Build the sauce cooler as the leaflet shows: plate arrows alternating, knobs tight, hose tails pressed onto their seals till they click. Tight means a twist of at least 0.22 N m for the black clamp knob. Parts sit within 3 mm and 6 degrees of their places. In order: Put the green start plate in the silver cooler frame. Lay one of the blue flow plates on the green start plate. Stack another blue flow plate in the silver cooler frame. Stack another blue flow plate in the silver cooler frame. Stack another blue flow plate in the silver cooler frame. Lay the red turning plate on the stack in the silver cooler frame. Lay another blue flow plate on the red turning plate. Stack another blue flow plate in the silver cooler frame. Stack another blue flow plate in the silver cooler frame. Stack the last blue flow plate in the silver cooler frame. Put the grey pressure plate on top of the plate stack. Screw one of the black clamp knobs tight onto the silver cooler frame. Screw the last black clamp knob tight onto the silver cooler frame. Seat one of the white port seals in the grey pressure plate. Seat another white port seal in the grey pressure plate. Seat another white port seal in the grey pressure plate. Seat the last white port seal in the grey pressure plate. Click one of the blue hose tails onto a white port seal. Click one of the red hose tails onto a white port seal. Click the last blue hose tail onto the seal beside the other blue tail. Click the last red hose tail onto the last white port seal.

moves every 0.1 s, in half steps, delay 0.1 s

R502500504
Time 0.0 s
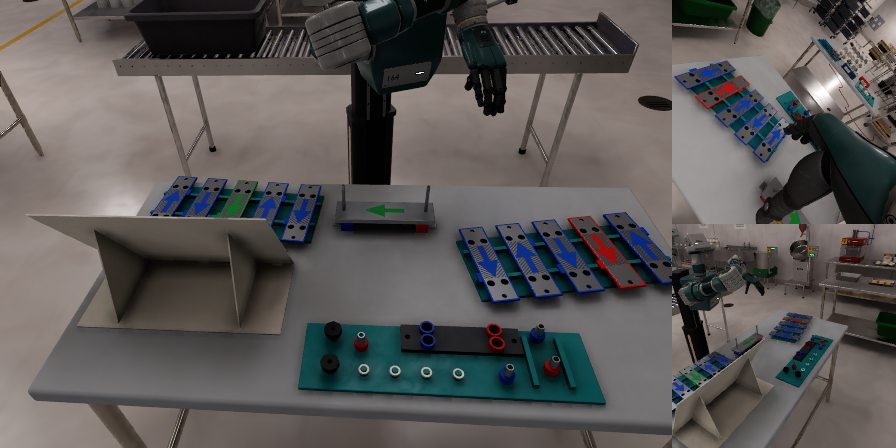C540 R575610481500600500531500405096t515488623i521606624m504606625r487607622l472604602e499568459

B499499495
B495497483
B490494466
B485492449
B482490437
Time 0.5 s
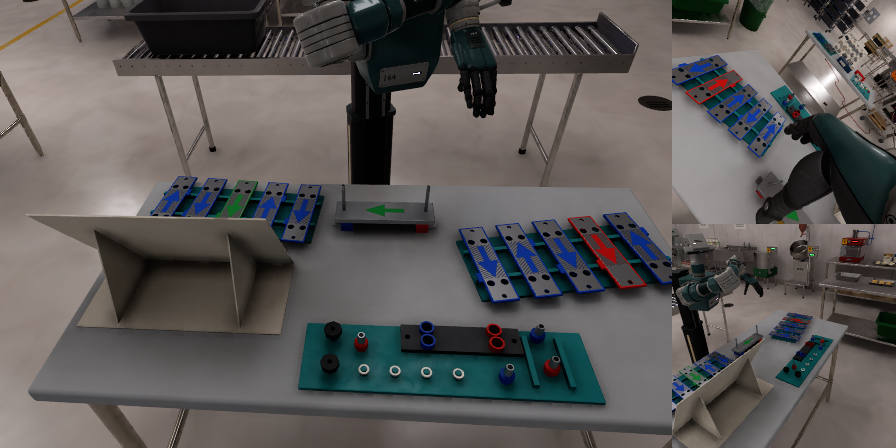C540 R568610480500600501525501403096t515488623i521606624m504606625r487607622l472604602e493568462

B480489430
B479488429
R503500500 B480489432
B483490440
B486493452
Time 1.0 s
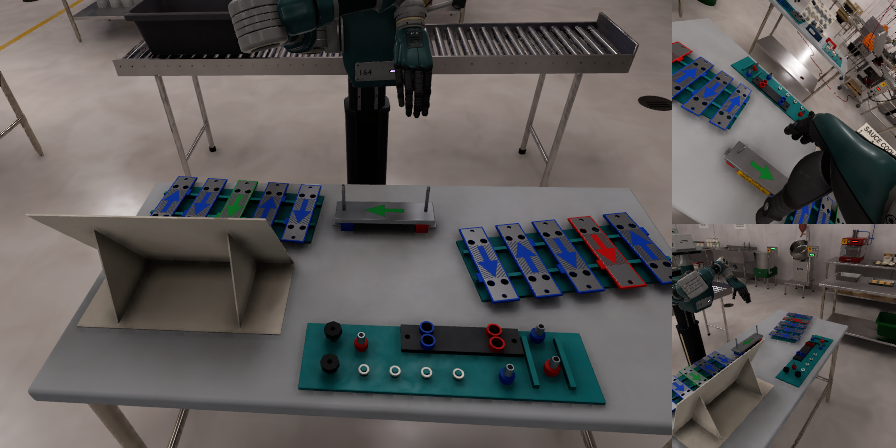C540 R538610483501600500500500400096t515488623i521606624m504606625r487607622l472604602e461568482

B491495468
B496498486
hold
hold
R487498497500494500500t500504501i500495501m500495500r500495500l500497502e473492515 B500500499
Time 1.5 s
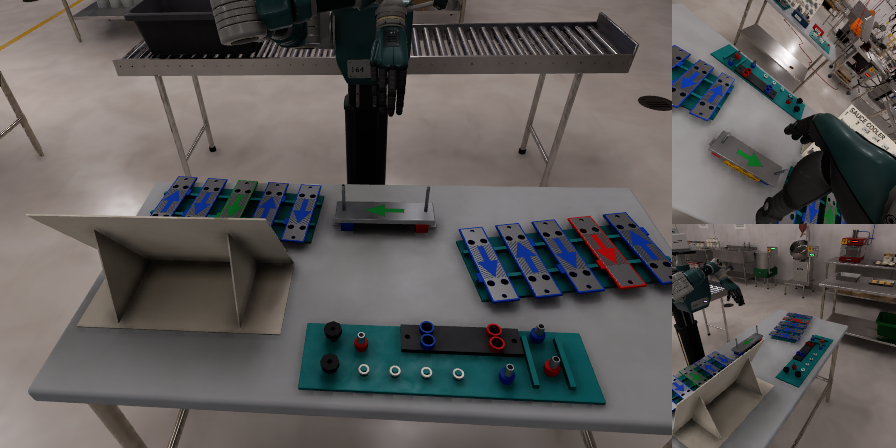C540 R529610484501600500493500400096t515488623i521606624m504606625r487607622l472604602e450568493

R469500494498486499500t500510501i500490501m500489500r500489500l500492504e443492527
R444514484500478497500t500511501i500488501m500488500r500488500l500491504e412518535
R429536477500470497500t500513500i500488500m500488500r500488500l501492504
R417552470501464498500t500505501i500498500m500499500r500494500
R413556472501460498500t500519500i500491500m500495500r500495500l500495502e374598566
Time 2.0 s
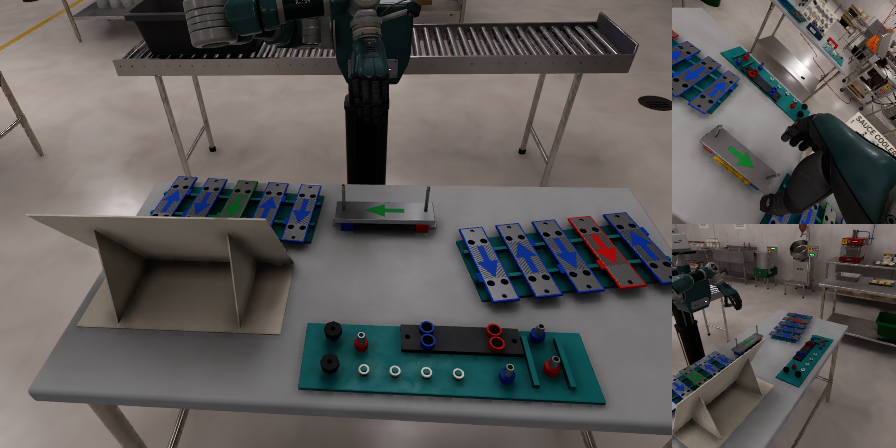C540 R517615480502600500510500401073t515503624i521590626m504591625r488591622l472594607e433572500

R410556478500460497500t500503500i500498500r500498500
R408556481500460497500t501512499i500493500m500495500l500498501
R407556486501458498500t500494499i500502500
R407556488502458497500
R408556491502458497500
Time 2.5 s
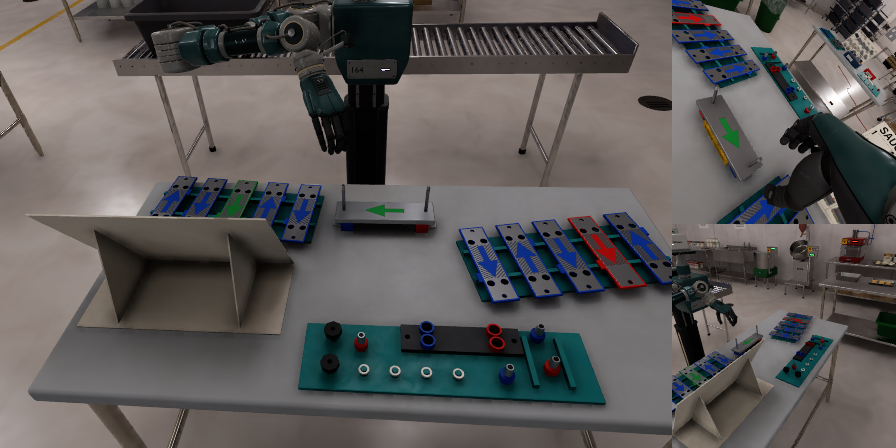C540 R492629474504600503545500411061t515511624i521586626m504588625r488589622l472590609e405593522

R408556494501460498500
R408556497501460498500
R408556501502458497500
R407556506502458497500
R409556510501458498500
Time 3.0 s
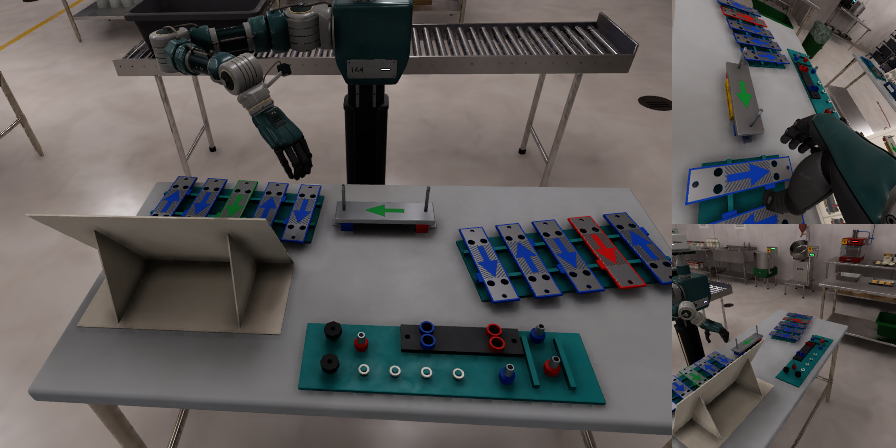C540 R468644473506600506574500433066t515506624i521588626m504587625r488589622l472590609e394601545

R409556512503458500500
R409554515503458500500
R408554520503458500500e496502518
R410554524503458500500e498500509
R416550526503462500500
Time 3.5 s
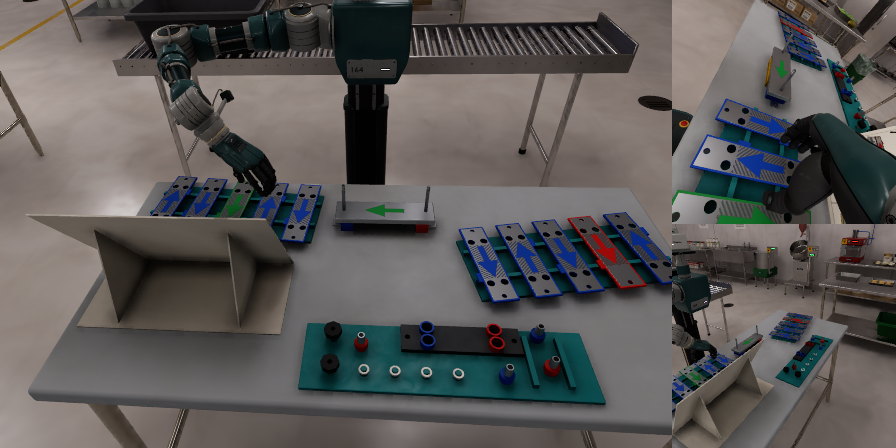C540 R443658476504599510593500463066t515506624i521588626m504587625r488589622l472590609e392603554

R429546523503466500500
R448540518502476501500
R470534512502486501500
R487520507500492500500
R496508505
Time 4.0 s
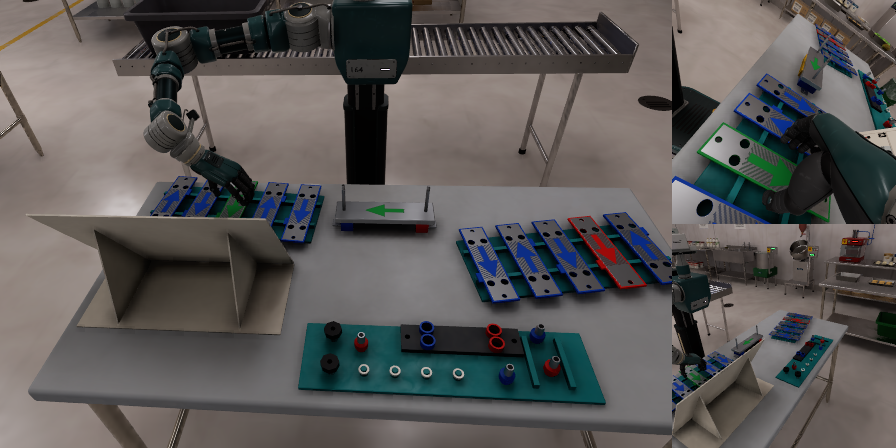C540 R429669480502599512599500485066t515506624i521588626m504587625r488589622l472590609e393605553

hold
hold
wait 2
R506496502
hold
hold
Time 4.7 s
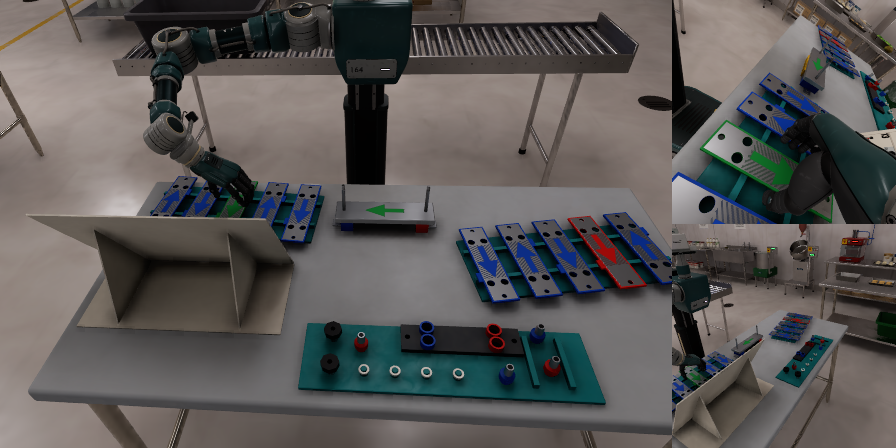C540 R429669481502599512599499486066t515506624i521588626m504587625r488589622l472590609e393605553

hold
R504516498499502502500
R505532494498504503500
R505538494
R503530500
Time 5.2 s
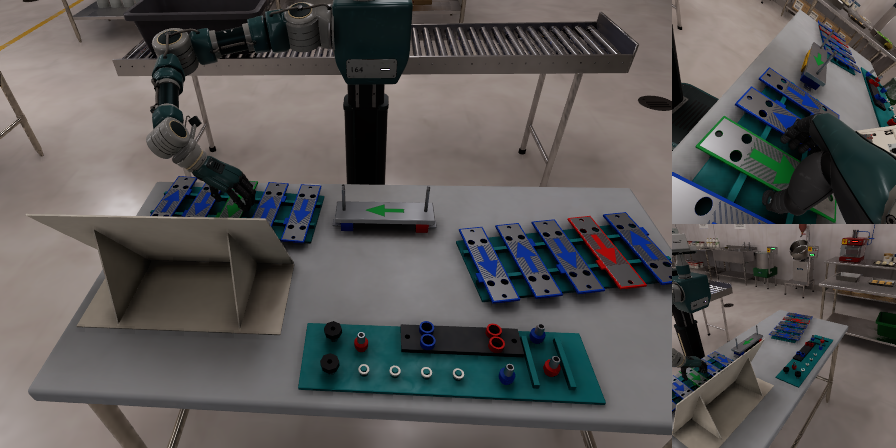C540 R429674480501599511599501484066t515506624i521588626m504587625r488589622l472590609e393606553

R503516502
hold
R503500502
Rt500504501i500499500m500497500r500497500l500498500
Rt500506501i500493500m500492500r500492500l500492500
Rt500505500i500489500m500490500r500489500l500490500
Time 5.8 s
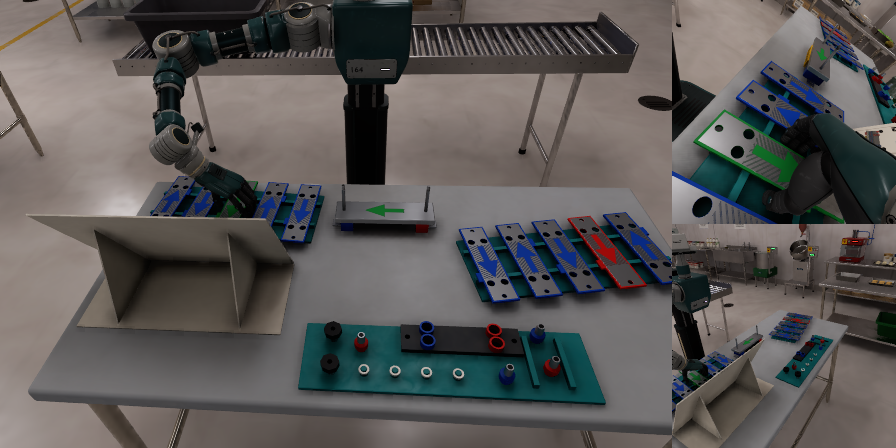C540 R429677479501599511599501484065t515507624i521588626m504587625r488588622l473589609e393607552

Rt500503500i500490500m500495500r500495500l500496500
Rt500498500i500495500m500501500r500496500l500497500
Rt500508499i500498499m500499499r500495500l500496500
Rt502525496i500491498m500493498
Rt503539490i499483496m500489497r500495499
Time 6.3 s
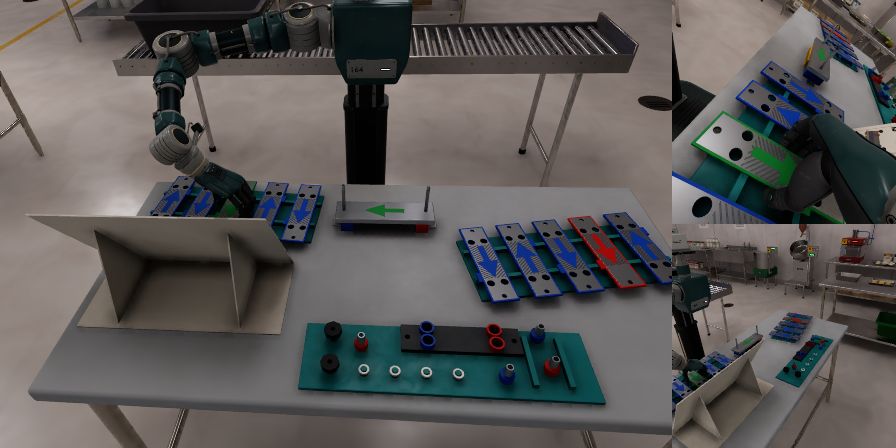C540 R429677479501599511599501484054t515510625i521578626m504580625r488578622l472579609e393607552

Rt503540489i499480496m500489498r500494499
Rt502539489i500477496m500487498l500498500
Rt501535491i500479496l500497500
Rt500531493i500482497m501489498r501495499
R502494501t499525495i500485498m501491498r501496499
R502482501t498519497i500489499m501493499r501497499
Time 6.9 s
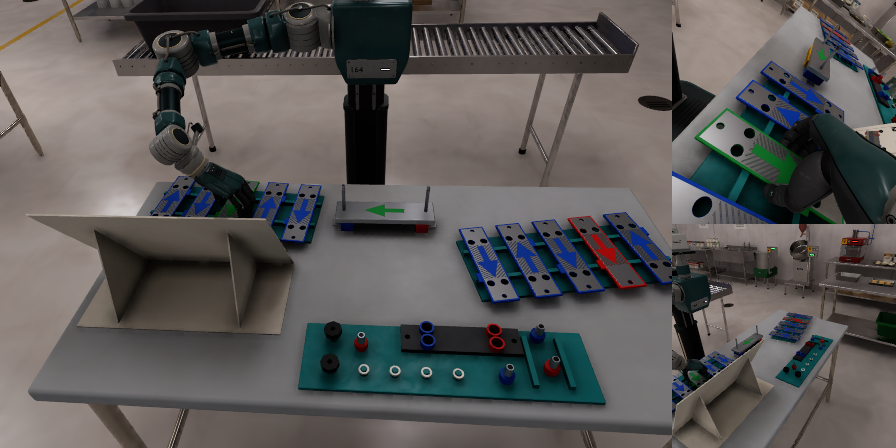C540 R429677479501599511599501484050t517513624i521579625m504578625r487577622l472574609e393607552

R506466499500502500500t497515498i500491499m500494499r500498500
R524454499500510500500t497512498i500493499m500495499
R545450495500520500500t499512499i500494499m500496499r500498500
R567452492500528500500t500516498i500493499m500495499
R581456487499536502500t501523497i500490499m500493499r500497499
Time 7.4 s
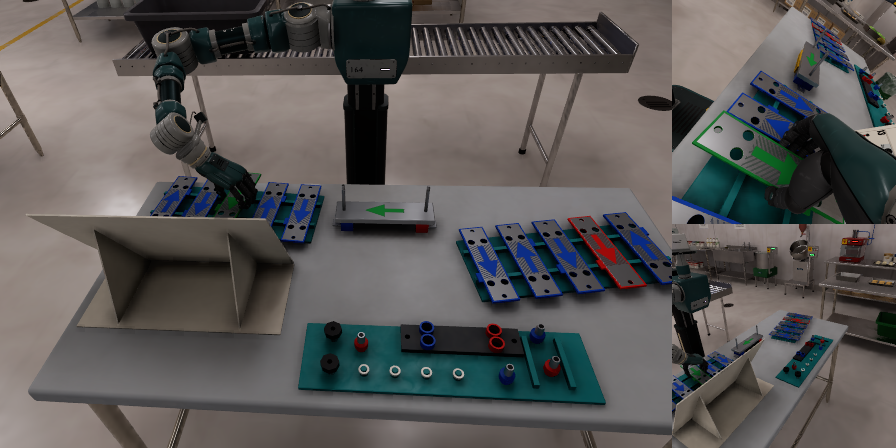C540 R433669479502599511597500477051t514512624i521578625m504578626r487578622l472574609e393605554

R590460486499540502500t502526495i500488498m500492498r500496499
R591462488500540500500
R591464488498540499500t501525496e502490484
R590464486498540499500t501523496
R591462488498540499500
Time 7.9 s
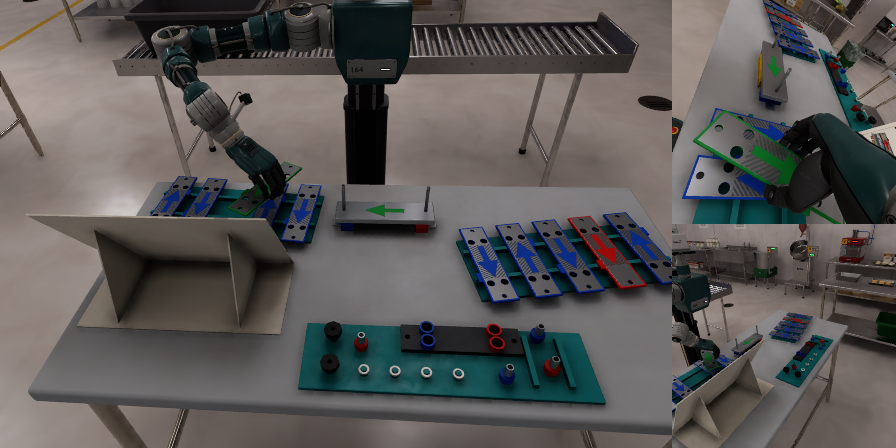C540 R455659475505599510584501446050t515513624i521578625m504578625r487578621l472574609e393604552

R591464488500540500500t500521497i499489499m501493499r501497500
R591464488500542500500m501493498
R591466488498542499500t500520497
R591470488498542499500i500490498
R591476488498540499500
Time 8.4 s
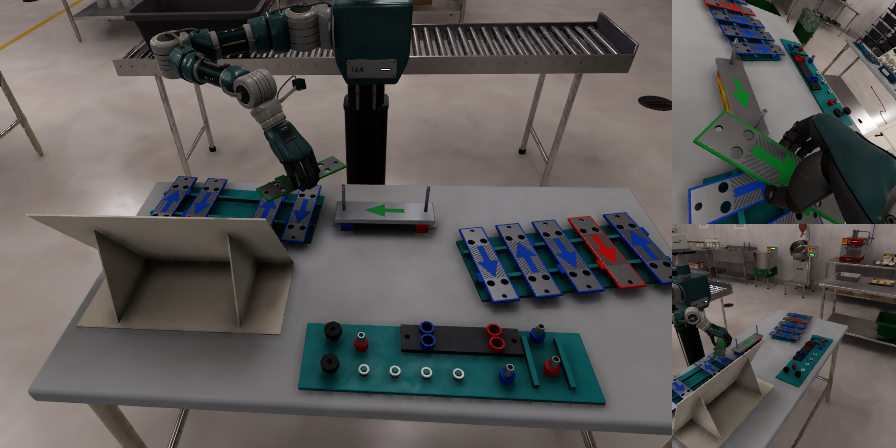C540 R478650472508599507560501420051t515512624i521578626m504578625r488578622l472574609e396603540

R591482488500540500500e548500406
R591488488498540499500e558500403
R593492489498542499500t500522497i500489499e572502399
R590496489498542499500e579504402
R590496489500540500500e590502405
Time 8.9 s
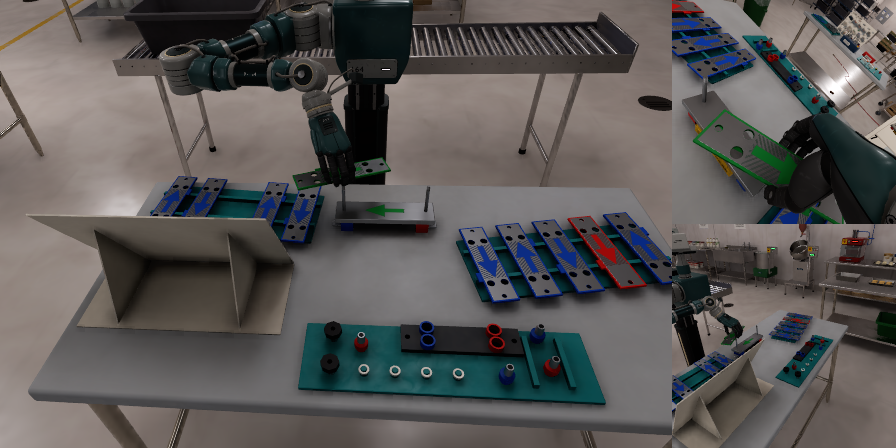C540 R501646468511599503529500404051t515512624i521578625m504578625r488578622l472574609e410604515

R587498490500538500500e595502414
R577500492500534500500e594502429
R563506494498526499500
R538514497498516499500
R516520500500508500500
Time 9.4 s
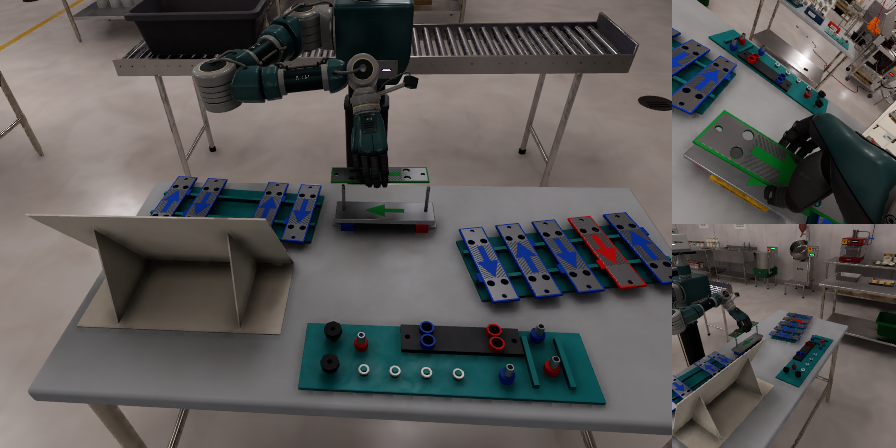C540 R522647465512599500498500400051t515512624i521578625m504578625r488578622l472574609e433604495

R504516501
hold
R503500502
hold
hold
hold
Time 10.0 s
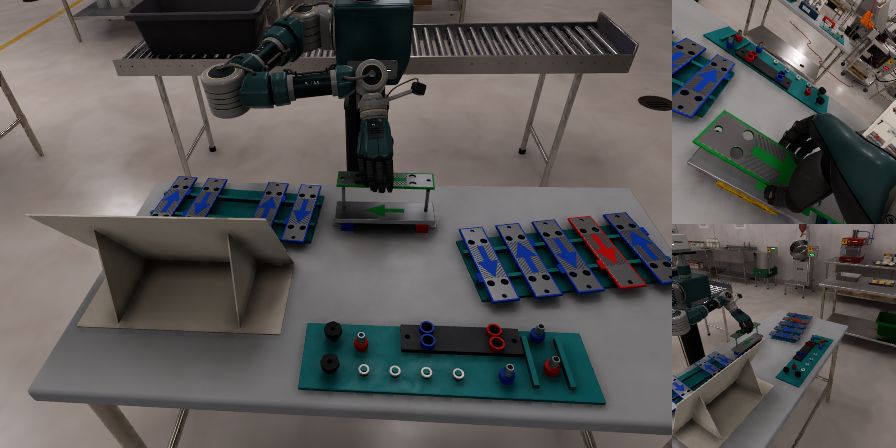C540 R523650464512599500494500400051t515512624i521578625m504578625r488578622l472574609e436606493

R503504500500498500500
R505508497500496500500
R505510497
R503508500
R502510501
R500512503
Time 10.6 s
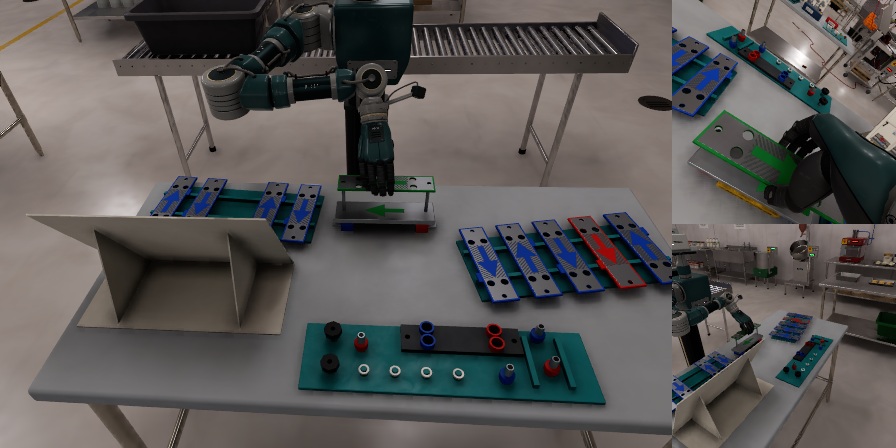C540 R524652464512599500496500400051t515512624i521578625m504578625r488578622l472574609e436608493

Rt501522496
hold
hold
R504522501501500498500
R504546501
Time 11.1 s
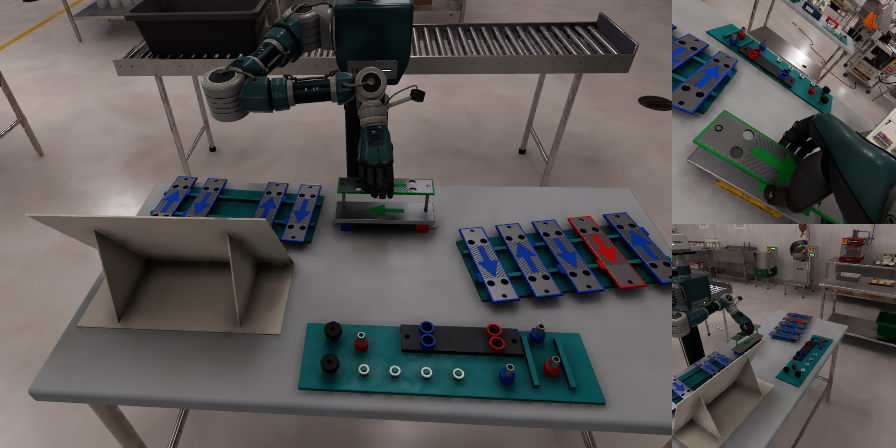C540 R524654464512599500496500400051t515512624i521578625m504578625r488578622l472574609e436609494

R503562502e499532507
R503558505e501526506
R503548502
R502536501t501517498i499491499m500494499
R502518501t500506500i500497500m500498500r500499500
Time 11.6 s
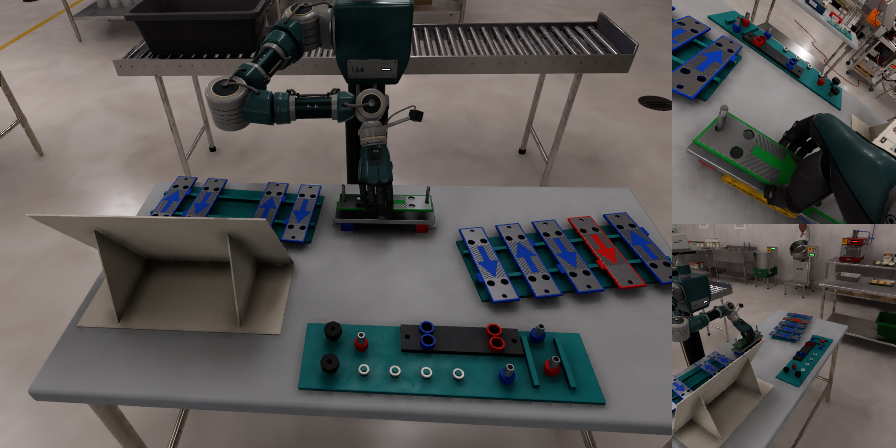C540 R524667464513599501496501400051t515513624i521578626m504578625r488578622l472574609e436616495

R503506502t500499500i500501500m500501500r500501500l500501500
Rt500499500r500502500l500502500
R503502502500500500500t500499500i500502500m500502500r500502500l500503500
Rt500498500i500502500m500503501r500503500l500503500
Rt500495500i500506500m500508501r500507500l500507500
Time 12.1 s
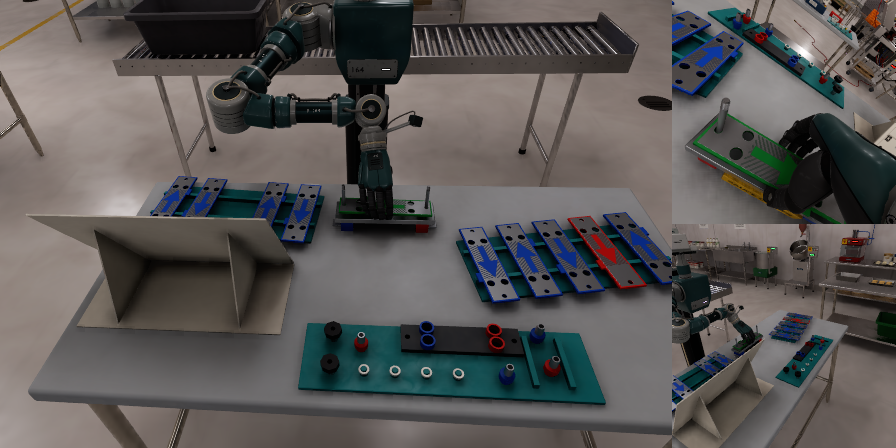C540 R524669464513599500496500400055t515510624i521580626m504579625r488579622l472576609e436617495

Ri500507500m500511501r500508500l501511500
Rt500497500m500512501
Rm500505500
R499490502m500499500l500501500
R495468503500498500500l500501500
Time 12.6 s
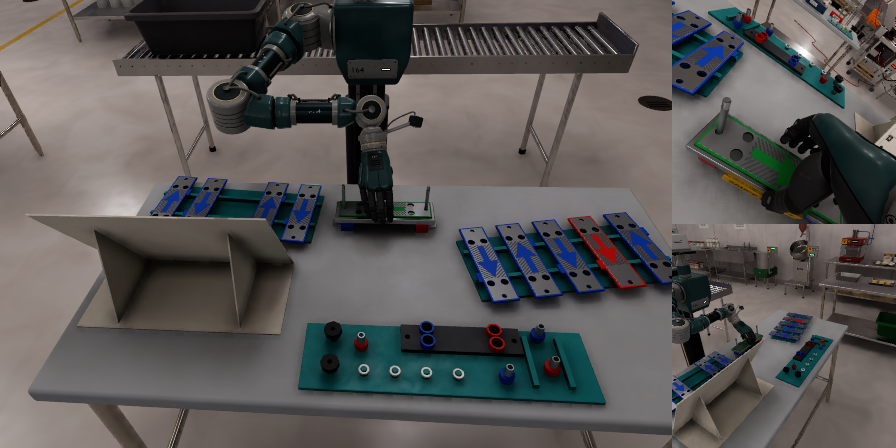C540 R524670464513599500496501400069t515505624i521587626m504591626r488588622l473588609e436617495

R478450506500494500500t500501500l499502500
R451442510500484500500
R425442515500476500500l500501500e410450556
R408442517500472500500
R400446518502470501500
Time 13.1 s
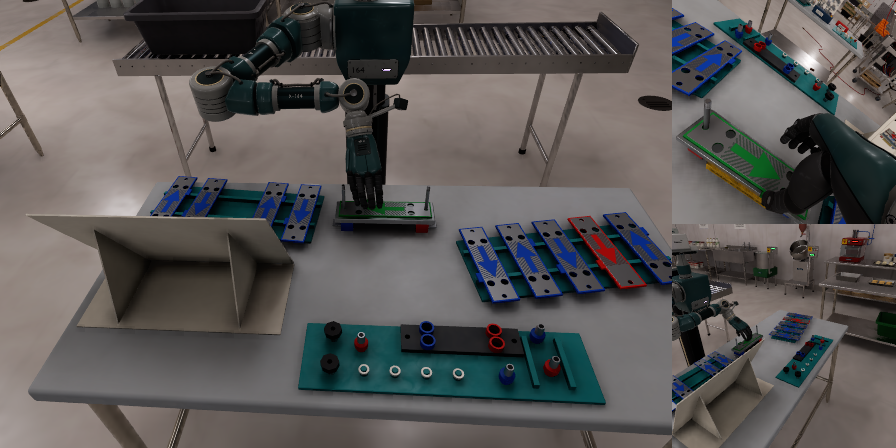C540 R515658465513599501506500400067t515506624i521588626m504588626r488588622l472590609e424610502

R397454518502468501500
R396466520500468500500
R391486522500466500500
R387502521502464501500
R387514521502464501500
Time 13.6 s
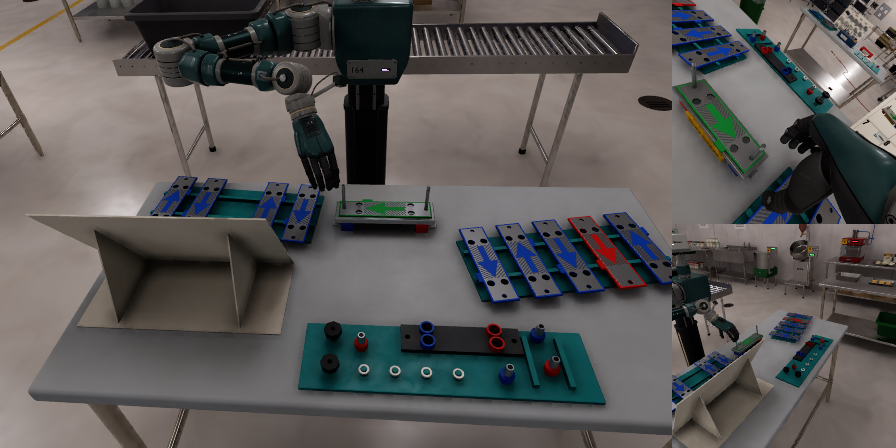C540 R487648470512599505534500406067t515506624i521588626m504588626r488588622l473590609e400602530

R387520521502464501500
R389520522499464502500
R387518521499464502500
R389518522500464500500
R390520520502464501500
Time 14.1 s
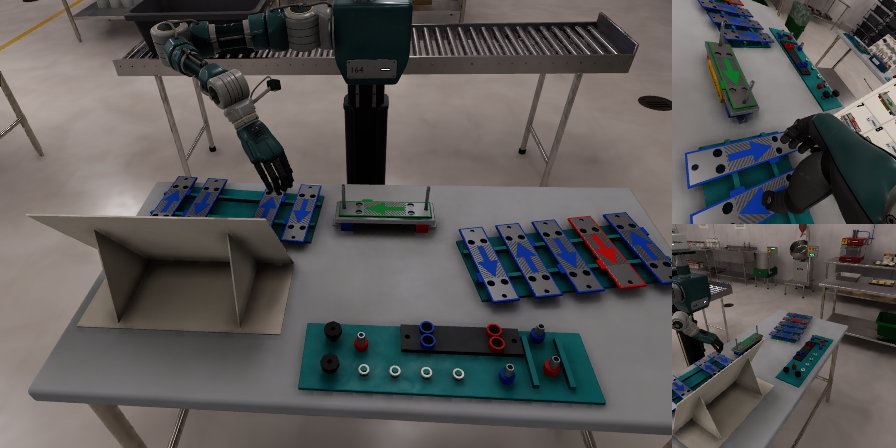C540 R457653475509599507561500421067t515506624i521588626m504588626r488588622l473590609e392601558

R390520520500464500500
R389518522500464500500
R389518522499464502500
R389518522500464503500
R390518520502464501500
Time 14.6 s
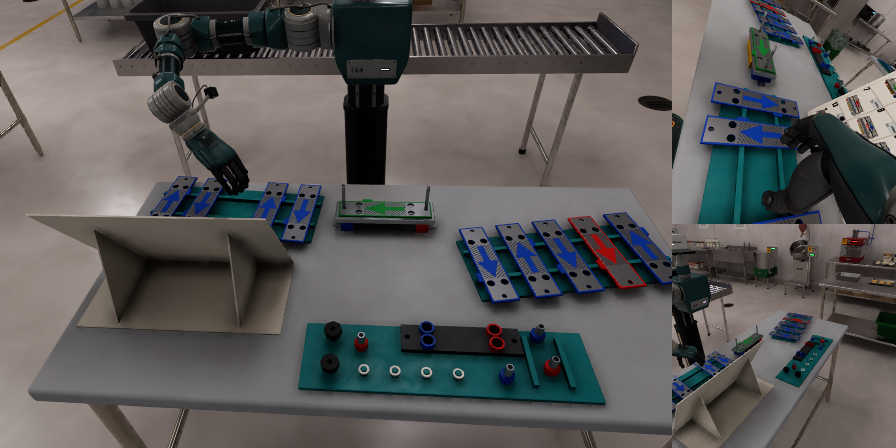C540 R427658480507599509582500443067t515506624i521588626m504588626r488588622l473590609e391600566

R390518520500464500500
R390518520500464500500e501504470
R394518521499466502500e501502460
R404516519500470503500
R425520515500476503500
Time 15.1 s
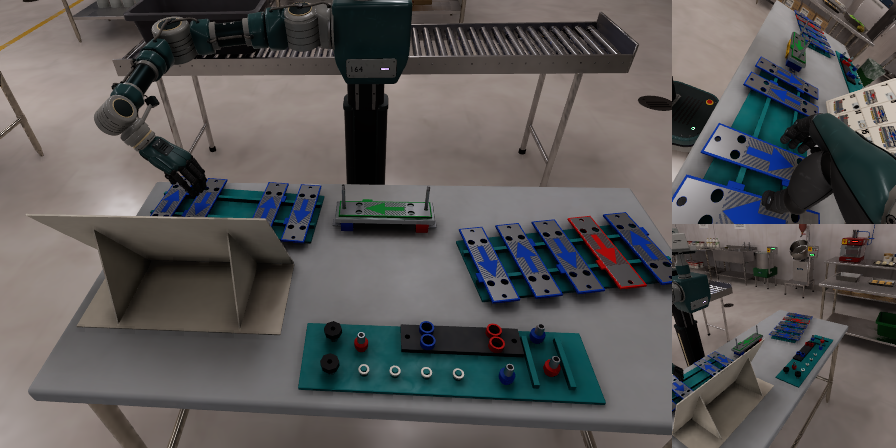C540 R398663485504599510596499471067t515506624i521588626m504588626r488588622l473590609e391601561

R451526510502484501500
R477526507502490501500
R492514504
hold
hold
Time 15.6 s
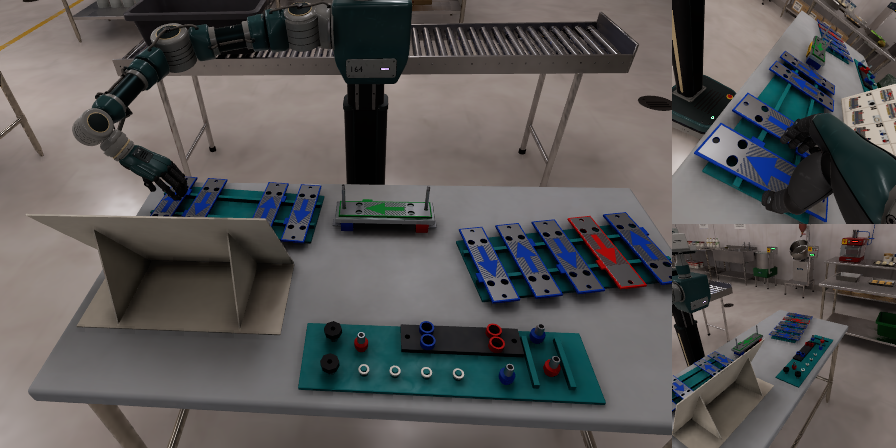C540 R386668487502599511599500483067t515506624i521588626m504588626r488588622l473590609e392603554

R504498501
hold
R504502501
R504518501499500502500
R504538501
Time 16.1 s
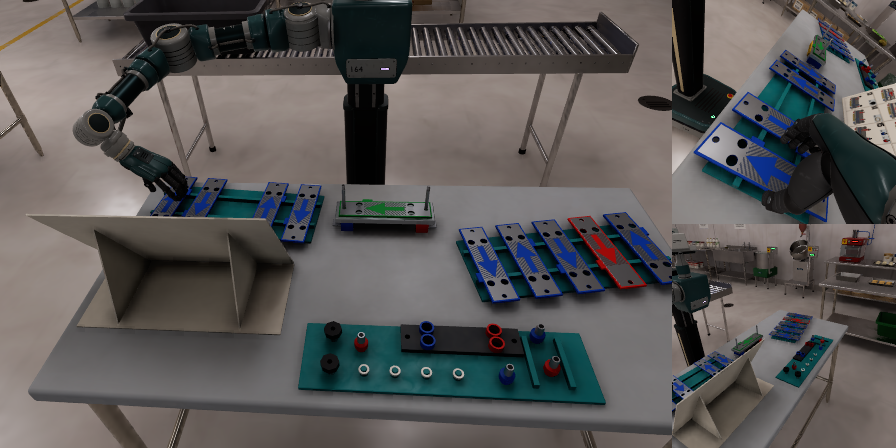C540 R386669487502599511599500483067t515506624i521588626m504588626r488588622l473590609e392603554

R502542501
R502534501
R503518502
hold
hold
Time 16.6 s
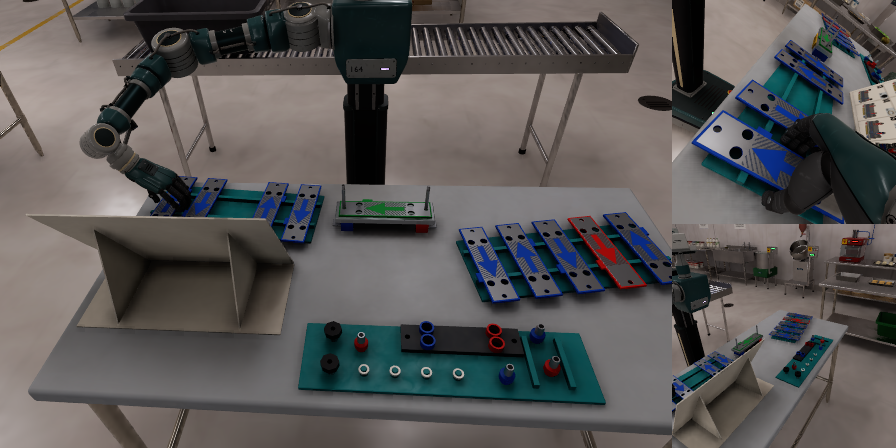C540 R386677486501599510599501483067t515506624i521588626m504588626r488588622l473590609e393606552

Rt500502500i500499500m500498500r500498500l500498500
Rt500508500i500493500m500492500r500493500l500492500
Rt500511500i500489500m500489500r500489500l500489500
Rt500504500i500499500m500499499r500495500l500496500
Rt501515498i500494499m500497499r500497500l500498500
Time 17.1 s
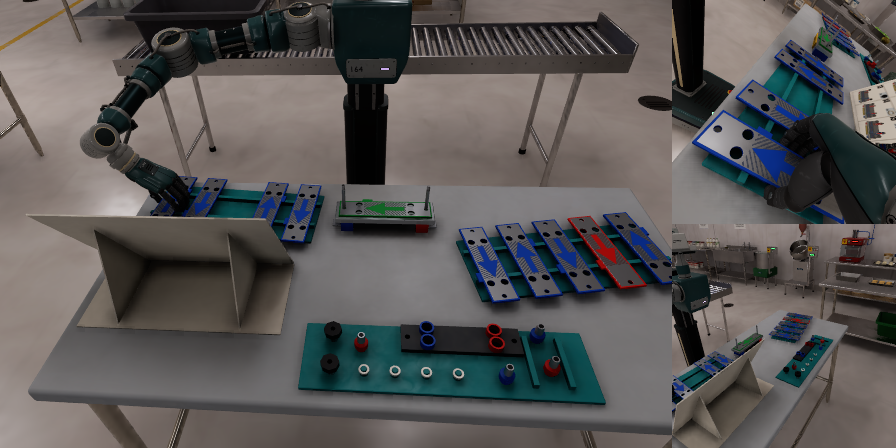C540 R386677487501599510599501483053t515512625i521580626m504580626r488580622l473580609e393606552

Rt502531494i499487498m500494498r500496499
Rt503540488i499479496m500489497r500494499
Rt502538489m500489498r500493499
Rt502538488i500477496m500487498l500496500
Rt501535490i500478496
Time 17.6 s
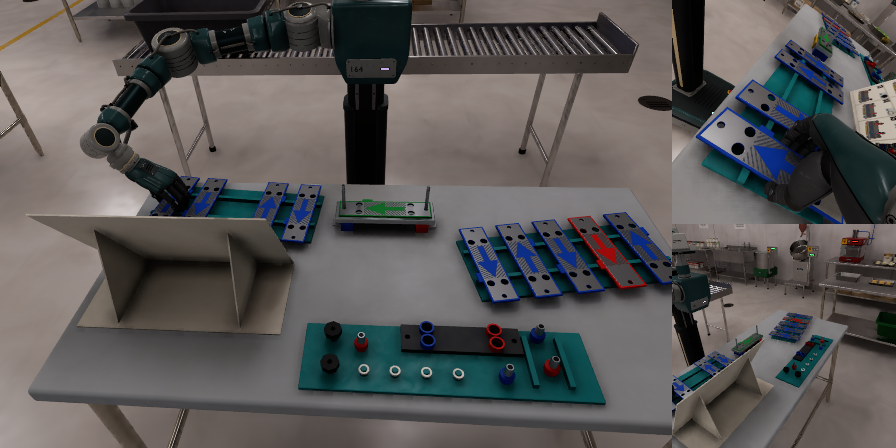C540 R386677487501599510599501483050t517516624i520581625m504581625r487580622l473580609e393606552

R502496501t500531492i500482497m501489498r501495499
R502484501t499526494i500485498m501491498
R504468501t499521496i500488499m500493499r500496500
R524458499499506502500t498517497i500490499m500494499r500497500
R548454494500514500500t498515497i500491499
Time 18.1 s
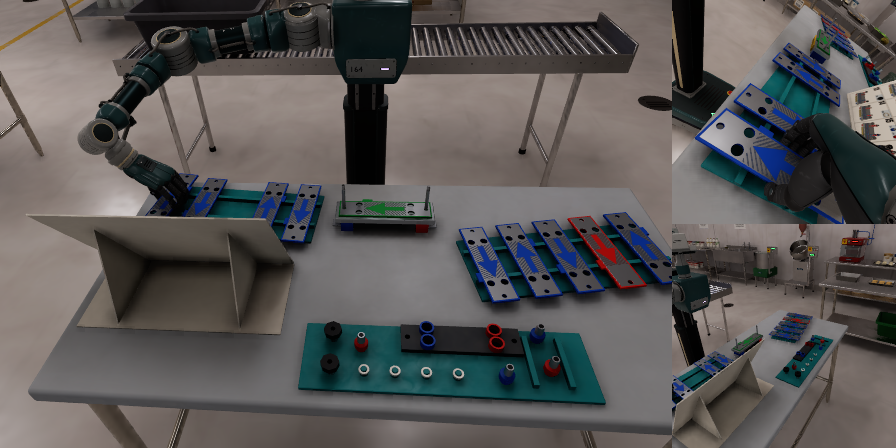C540 R386673486501599510599501483051t516515625i521581625m504580625r487580622l473576609e393605553

R574458490500522500500
R594464487500528500500t499520497i500489499
R608472486500532500500t501527494i500486498m500492498r500496499
R609472484500534500500t501529493i500485498m500491498
R612474484500534500500
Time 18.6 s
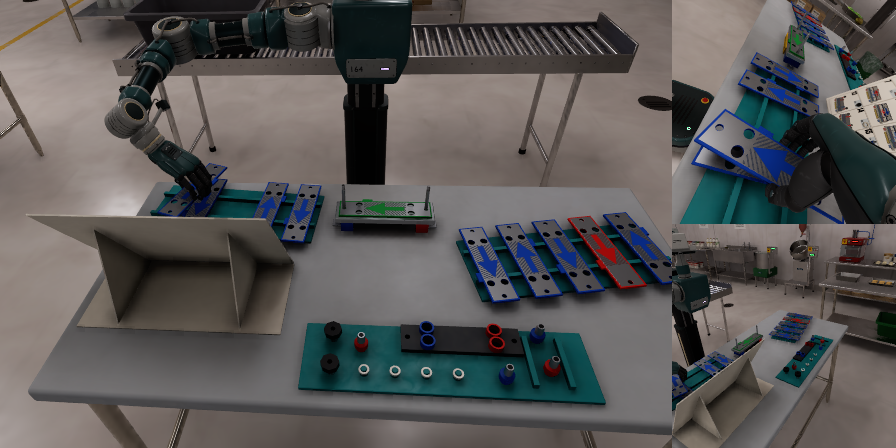C540 R408664483503599510592501462051t515515624i521580625m504580625r487580622l473576609e391601562

R610474482498534499500
R612474484498534499500t501527494
R611474485498534499500t501526495i500486498m501492498
R612474484498534499500t501524495i500487498
R610474482500534500500t500523496i500488499m500493499
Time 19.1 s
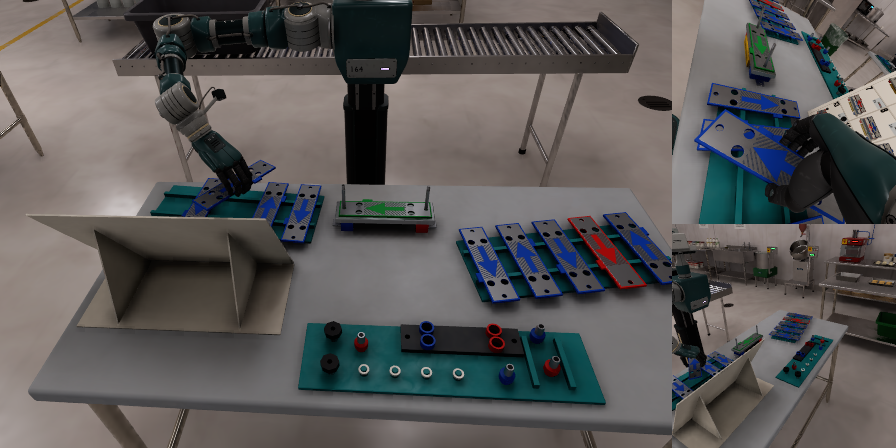C540 R436658478506599509577501436050t515515624i521580625m504580625r487580621l473576609e391600565

R610474482500534500500t500521496
R610474482498536499500i499489499r501497500
R612472484498536499500
R612472484498536499500t500522496e511490425
R612474484498534499500t501524495i500487498m501492498e519482411
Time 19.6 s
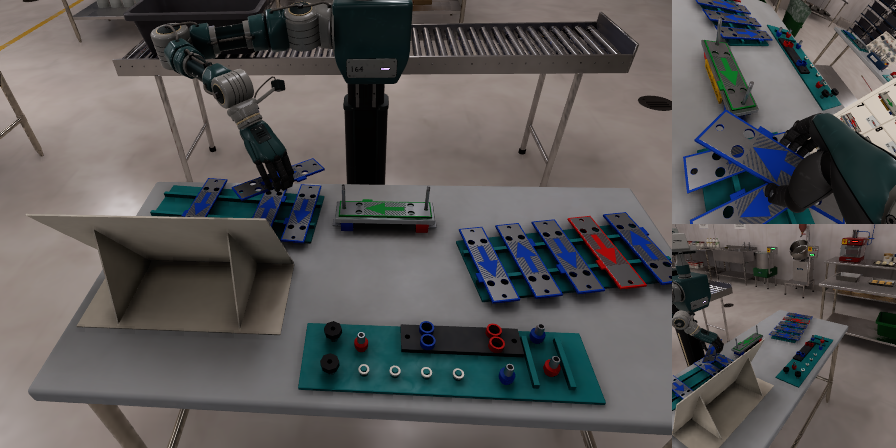C540 R464651474509599507554501416051t515515624i521580625m504580625r488580622l473576609e392602554

R610476482498534499500t501525495i500486498r500496500e531488399
R612482484500536500500e543504387
R614482485498536499500e561504377
R616488485498536499500r500496499e573504374
R614492485498534499500e592502376
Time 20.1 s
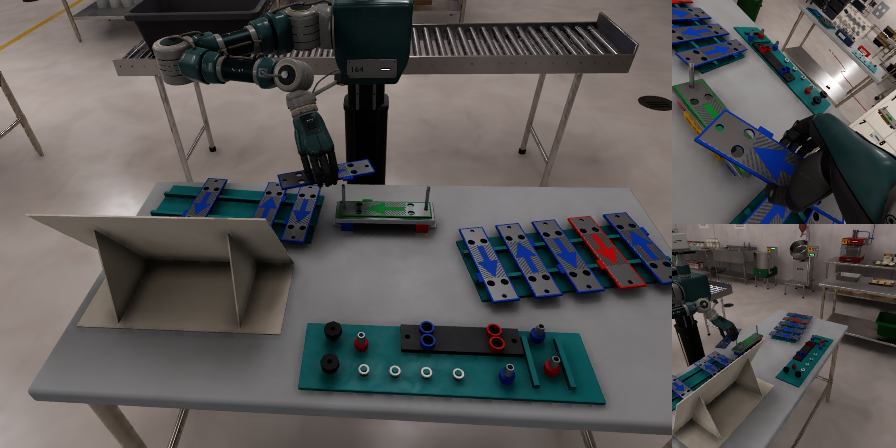C540 R493647469511599503526500404050t515515624i521580625m504580625r488580622l473576609e402601526

R612498484500534500500e599502384
R608500486500534500500e610504396
R595502489498530499500e603504418
R577506492498524499500e587506441
R547514496500514500500e553512468
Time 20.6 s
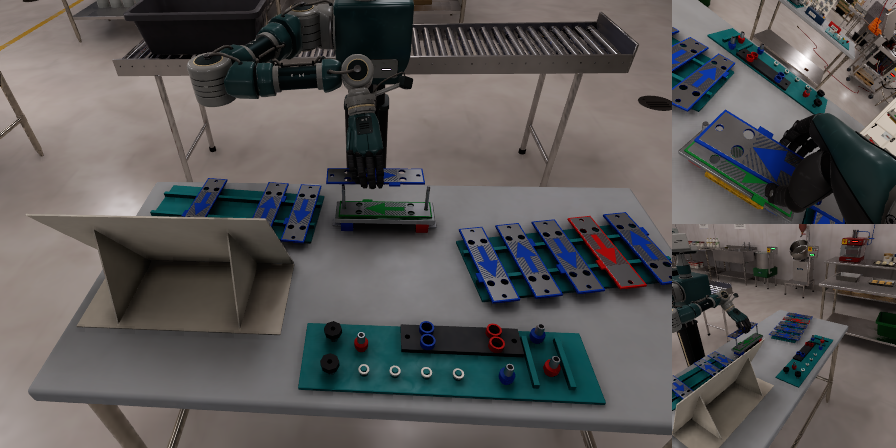C540 R520647465512599500498500400050t515515624i521580625m504580625r487580621l473576609e429601497

R521522499500506500500e525512487
R506518502
R503508502
hold
hold
hold
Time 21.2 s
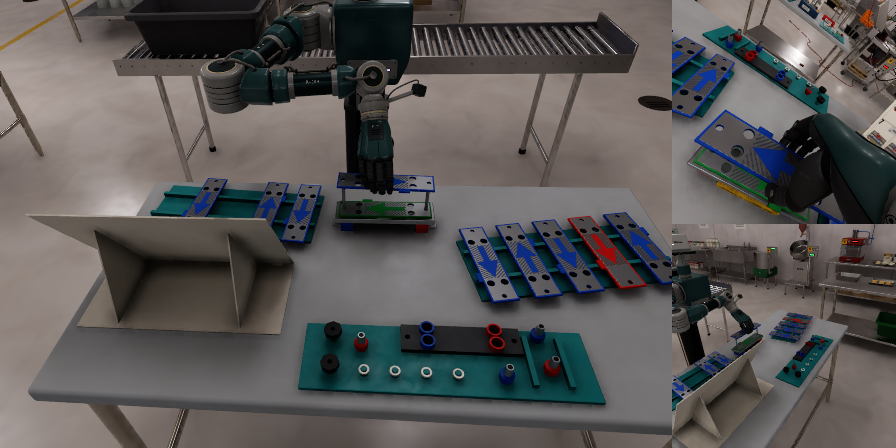C540 R524651464512599500494500400050t515515624i521580625m504580625r487580621l473576609e436603493

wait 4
R502504501498498499500
R502510501500496497500
R502514504
R502512504
R503508502
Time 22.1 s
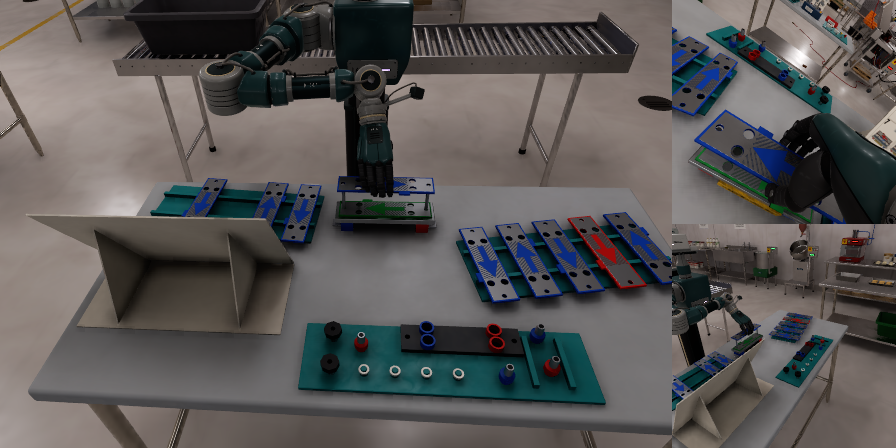C540 R524653464513599500495501400050t515515624i521580625m504580625r487580621l473576609e435605494

hold
hold
hold
R503520502
R503544502500498500500
R502560501
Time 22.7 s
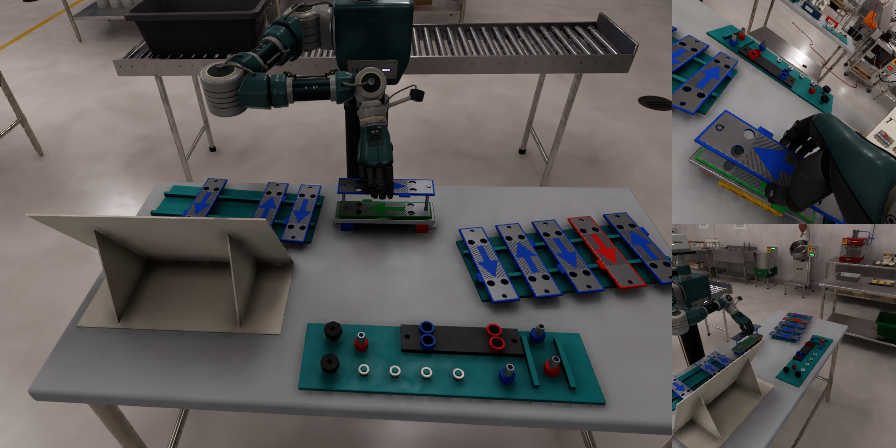C540 R524655464513599500495500400050t515515624i521580625m504580625r487580621l473576609e435606494

R500560500
R503548502e502524504
R503536505t501519497i500490499m500494499r500497500l500499500
R503518505t500506500i500497500m500498500r500499500l500499500
Rt500499500i500501500m500501500r500501500l500501500
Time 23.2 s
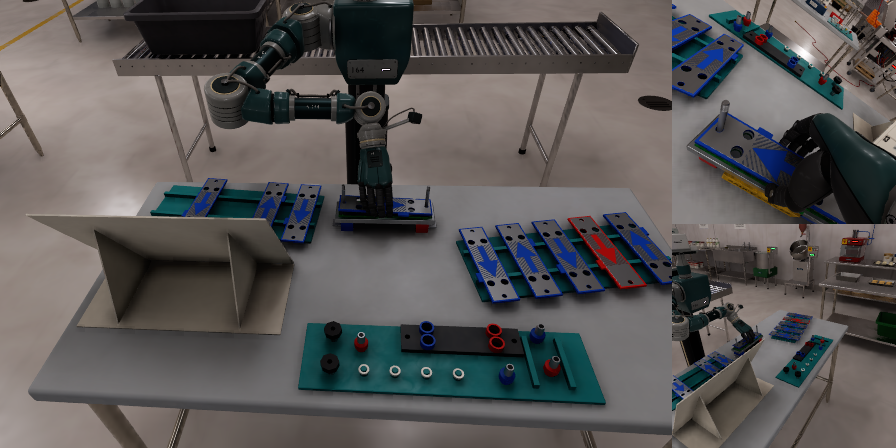C540 R524668464513599500496501400051t515515624i521580625m504580625r487580621l473576609e436614495

R502502501500500500500t500499500i500501500r500501500l500502500
Rt500499500i500502500m500502500r500502500l500503500
Rt500498500i500502500m500503500r500503500l500503500
Rt500494500i500505500m500507501r500506500l500508500
R502500501t500493500i500505500m500510501r500506500l500508500
